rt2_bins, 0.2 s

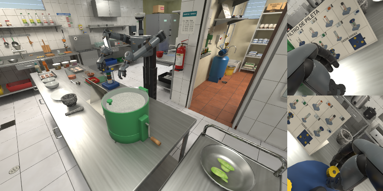R 644 -18 235, -1 0 -100, 96 28 -1, 24, tips 17 24 124, 25 65 125, 6 65 125, -13 40 67. L 575 252 195, 0 -1 -100, -98 -17 0, 40, tips 17 -19 123, 26 -75 125, 6 -75 124, -13 -40 66. Base. Camera 1234 1224 656, -60 -61 -51, -70 71 -3

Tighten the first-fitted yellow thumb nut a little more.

0 128 128 128 128 128 99 237 129 141 124 127 123 127 128 122 126 128 128 126 128 128 128 128 128 128 147 128 128 128 128 128 128 128 128 128 128 128 128 128 128 128
